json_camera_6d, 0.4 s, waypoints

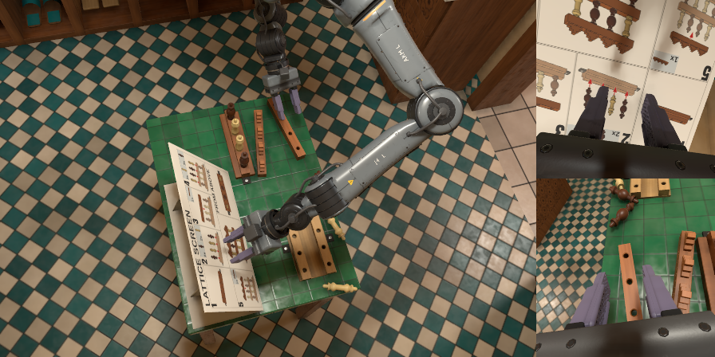R 62 -195 1436, 26 89 38, -90 37 -24, 42. L -84 173 1189, -73 48 49, 35 88 -34, 43. Base. Camera 2156, 8 -38 -92
{"right": {"position": [0.062, -0.195, 1.436], "rotation": [0.349, 0.284, -0.893, -0.900, 0.366, -0.235], "gripper": 0.042}, "left": {"position": [-0.084, 0.173, 1.189], "rotation": [0.593, 0.075, 0.802, 0.346, 0.875, -0.338], "gripper": 0.043}, "base": [0.000, 0.000, 0.000]}

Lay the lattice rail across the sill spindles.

{"right": {"position": [0.057, -0.162, 1.514], "rotation": [0.348, 0.283, -0.894, -0.900, 0.369, -0.234], "gripper": 0.043}, "left": {"position": [-0.083, 0.173, 1.190], "rotation": [0.593, 0.074, 0.802, 0.346, 0.875, -0.337], "gripper": 0.043}, "base": [0.000, 0.000, 0.000]}
